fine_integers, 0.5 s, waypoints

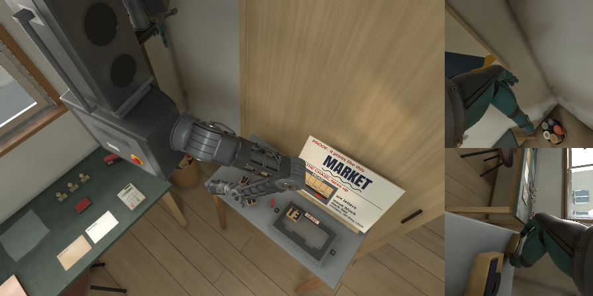R 158 -156 21, 58 48 -66, -64 77 0, 29, tips 15 16 124, 15 77 125, 6 44 63, -10 43 56. L 496 301 526, 1 -1 -100, -49 -87 0, 96, tips 15 12 123, 21 -106 124, 4 -106 125, -13 -107 122. Base. Camera -300 -553 1300, 44 32 -84, 50 -86 -6
15829,-15572,2065,-7836,21843,3541,2920,1488,1632,12383,1499,7656,12511,617,4449,6327,-1046,4292,5564,49613,30089,52617,30307,-7943,257,9600,1504,1199,12308,2111,-10565,12424,399,-10619,12530,-1255,-10691,12154,0,0,0

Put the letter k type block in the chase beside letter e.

15824,-17526,5151,-6745,22154,3025,1508,1609,3302,12086,1696,5885,12201,617,4487,6258,-1042,4241,5588,49631,30087,52628,30314,-7948,268,9600,1502,1195,12310,2111,-10563,12425,399,-10617,12531,-1257,-10692,12153,-6,-22,-1
